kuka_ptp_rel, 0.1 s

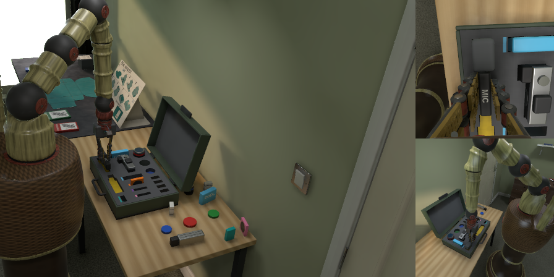R joints -33 56 -6 127 0 2 -51, 408 248 117, 0 0 -100, 99 -11 0, 19. Torso joints 438. Base. Camera -272 -1371 1209, 54 69 -48, 82 -57 10

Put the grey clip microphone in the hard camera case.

PTP_REL {A1 0.06, A2 0.19, A3 0.12, A4 -0.04, A5 0.06, A6 -0.27, A7 -0.12}
GRIP(11.4)
